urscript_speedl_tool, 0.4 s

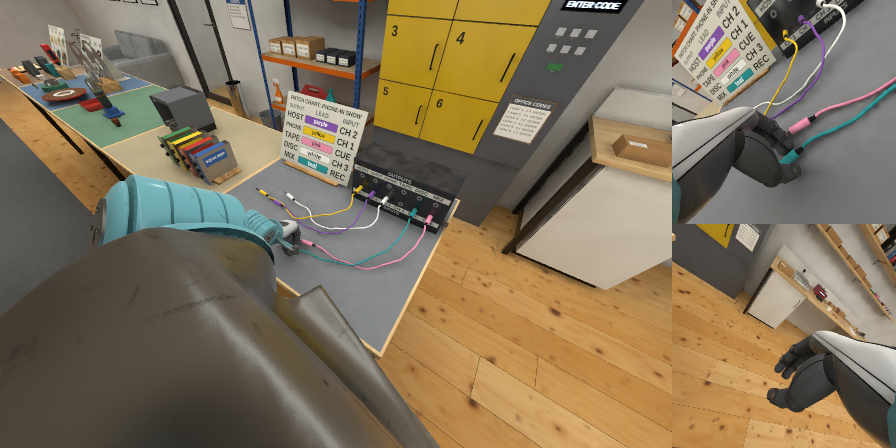R 548 326 -183, 0 100 0, 81 0 58, 24, tips 15 27 124, 23 66 125, 7 67 125. L -138 574 413, 0 100 -3, -21 -3 -98, 23, tips 15 -28 124, 24 -66 125, 7 -66 125. Base. Head 55 48. Camera 1449, 0 75 67, 100 0 0

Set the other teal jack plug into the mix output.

speedl(in_tool([0.000, 0.000, 0.000, 0.00, 0.00, 0.00]), a=5) # right
rq_move(190) # right
set_thumb([0.000, 0.000, 0.000]) # right
set_index([0.000, 0.000, 0.000]) # right
set_middle([0.000, 0.000, 0.000]) # right
speedl(in_tool([-0.002, 0.000, -0.005, -0.03, -0.02, 0.00]), a=5) # left
rq_move(202) # left
set_thumb([0.000, -0.008, 0.000]) # left
set_index([0.000, 0.011, 0.000]) # left
set_middle([0.000, 0.008, 0.000]) # left
set_base([0.000, 0.000, 0.000])
set_head([0.00, 0.00])
